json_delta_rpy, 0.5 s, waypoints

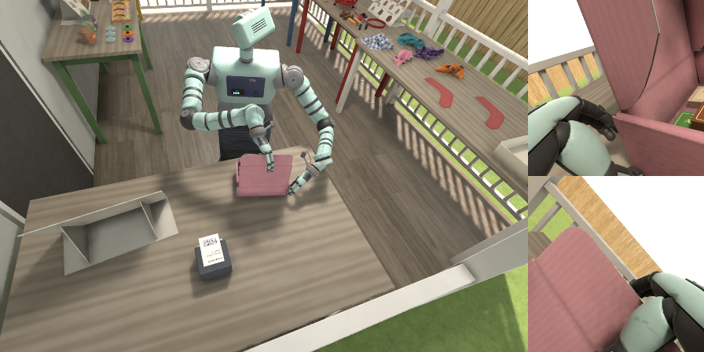R 594 94 1049, 34 11 -93, 89 29 36, 70, tips 13 -2 105, 17 80 106, 3 81 105. L 565 224 845, 3 -53 -84, -89 37 -27, 44, tips 12 -11 105, 18 -68 106, 4 -68 105. Base. Camera 1258 4 1839, -61 8 -79, 3 100 7

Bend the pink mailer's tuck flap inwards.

{"right": {"position": {"x": 2.7, "y": 2.0, "z": -3.8}, "rotation": {"roll": 2.8, "pitch": -7.8, "yaw": 0.0}, "thumb": {"thumb_x": -0.1, "thumb_y": 0.0, "thumb_z": 0.0}, "index": {"index_x": 0.2, "index_y": 0.4, "index_z": -0.8}, "middle": {"middle_x": -0.3, "middle_y": 0.3, "middle_z": -0.1}}, "left": {"position": {"x": 0.1, "y": -0.7, "z": 0.3}, "rotation": {"roll": 0.1, "pitch": 0.0, "yaw": 0.0}, "grip": 0.54, "thumb": {"thumb_x": -0.1, "thumb_y": -0.3, "thumb_z": 0.0}, "index": {"index_x": 0.0, "index_y": 0.2, "index_z": 0.0}, "middle": {"middle_x": 0.5, "middle_y": -0.2, "middle_z": -0.2}}, "base": {"forward": -0.1, "left": 0.2, "turn_left": 0.1}}
